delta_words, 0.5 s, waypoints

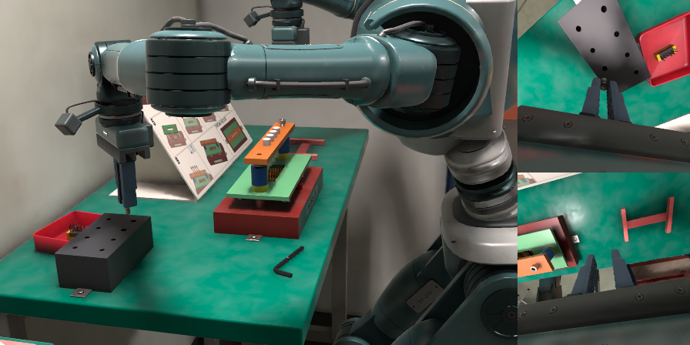R 56 261 1363, 0 100 0, 22 0 97, 24. L -215 348 917, -1 100 -1, -50 0 86, 12. Base. Camera 456, -1 32 95, 100 3 0

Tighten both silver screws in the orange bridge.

R left 15 down 9 near 110 ccw 44 L right 99 up 45 away 56 ccw 5 tipright 1 close 12 B500500500
